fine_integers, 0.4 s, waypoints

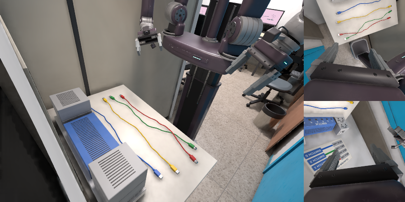R 334 -73 1152, 52 79 -32, -74 60 31, 94. L 282 319 1171, 26 -33 -91, -46 -87 18, 94. Base. Camera 785 431 1377, -56 -55 -61, -75 65 11
33376,-7259,115193,-6498,18922,8843,9400,28157,31902,117128,27627,-6372,4808,9400,0,0,0

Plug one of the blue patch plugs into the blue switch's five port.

32975,-7642,115289,-6477,18865,8856,9400,27738,31499,117365,27662,-6405,4861,9400,1841,2262,161
